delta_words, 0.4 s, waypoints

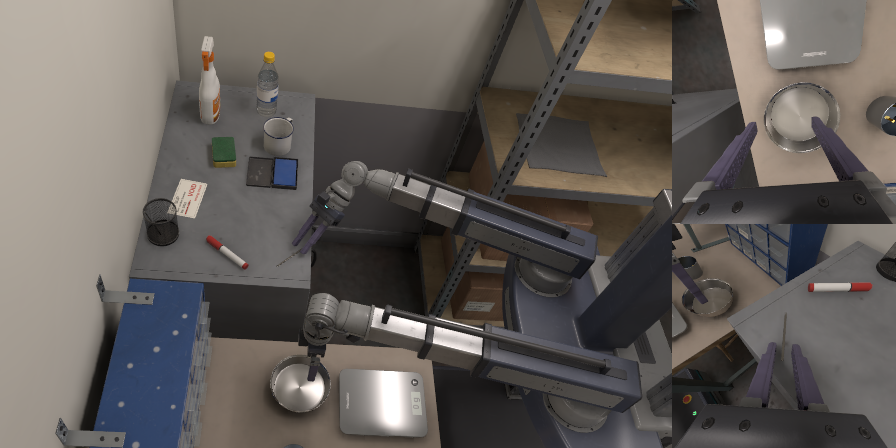R 77 1308 939, -50 71 -49, -69 0 72, 22. L 120 1376 650, 0 100 0, 0 0 -100, 80. Camera 2229, 10 78 61, 99 -13 0

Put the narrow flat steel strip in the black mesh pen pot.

R down 8 near 2 tipaway 2 tipright 2 close 22 L right 0
